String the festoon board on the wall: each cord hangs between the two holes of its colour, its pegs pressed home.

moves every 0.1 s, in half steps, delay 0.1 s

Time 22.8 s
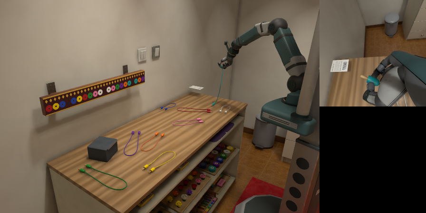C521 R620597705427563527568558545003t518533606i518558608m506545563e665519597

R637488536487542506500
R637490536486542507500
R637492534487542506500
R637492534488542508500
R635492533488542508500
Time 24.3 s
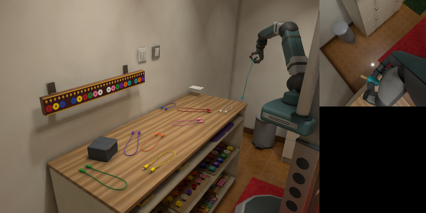C521 R684589723449564557570570484003t518533606i518558608m506545563e686524607

hold
hold
hold
hold
B500500502
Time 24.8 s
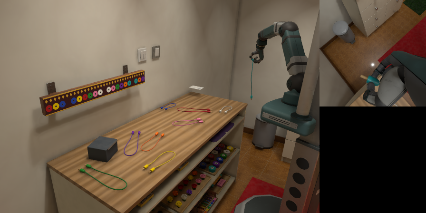C521 R684589723449564557570570484003t518533606i518558608m506545563e686524606

B501500506
B502500512
B503500519
B503500525
R497502499 B504500530
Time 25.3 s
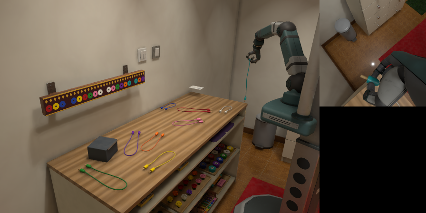C521 R676589723447564555570570487003t518533606i518558608m506545563e683524607

B505500535
B506500541
B507500547
B508500552
R497502499 B508500556
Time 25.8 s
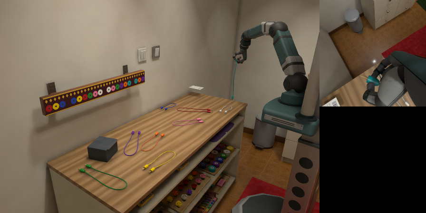C521 R646589721439564547571570498003t518533606i518558608m506545563e672524607

B509500559
B509501564
B510501569
B510501572
B511501574
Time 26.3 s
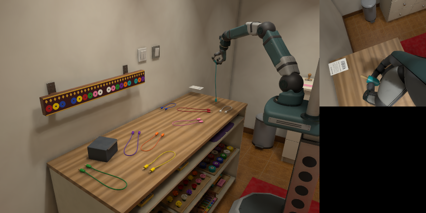C521 R601589708430564531570570515003t518533606i518558608m506545563e653524604

B512501577
B512501580
R498502498 B512501583
B512501584
B513501586
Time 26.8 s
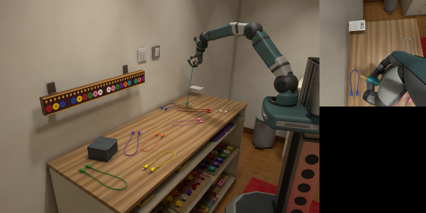C521 R550589679424564509563570534003t518533606i518558608m506545563e631524595

B513501586
B513501587
B512501587
B512501587
B512501586
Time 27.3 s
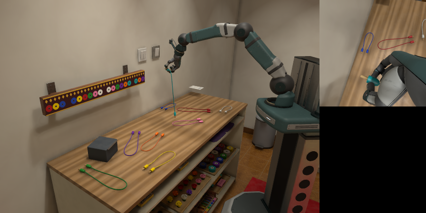C521 R507589631425564484548570553003t518533606i518558608m506545563e611524577

B513501585
B513501584
B512501581
B511501579
B511501577
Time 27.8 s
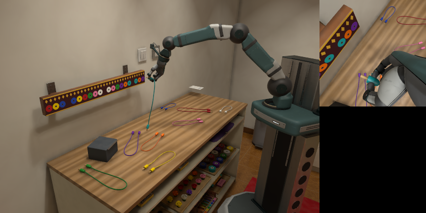C521 R483589574433564462530570565003t518533606i518558608m506545563e598524555

B511501573
B510501570
Rt500509496i502488493m500500499 B510501566
R501500502 B509501562
B508501558
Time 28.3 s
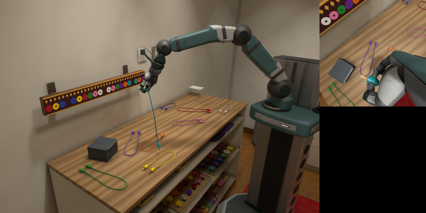C521 R477589522446564445512570571003t518533606i518558608m506545563e593524533

R500502500500500500500 B508501554
B507501549
R500502500 B506501543
B505501538
B505501533
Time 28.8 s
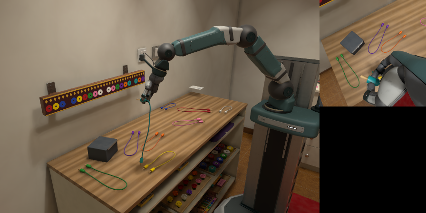C521 R481589485457564436498570572003t517533606i518558608m506545562e593524517

R500502500 B504501527
B503501522
B502501516
R499502502 B502501511
R499502502
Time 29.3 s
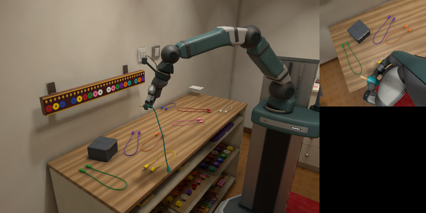C521 R485589469463564433492570571003t517533606i518558608m506545562e594524509

B508501501
B522501499
B538500497
B549500493
B552500495
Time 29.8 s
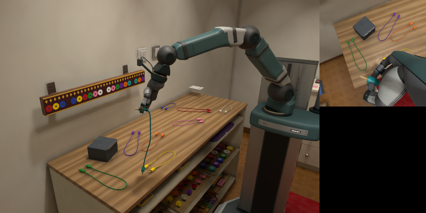C521 R479589458463564433491570571003t517533606i518558608m506545562e589524501

B547500496
B535500495
B519500495
B505500492
B499500488
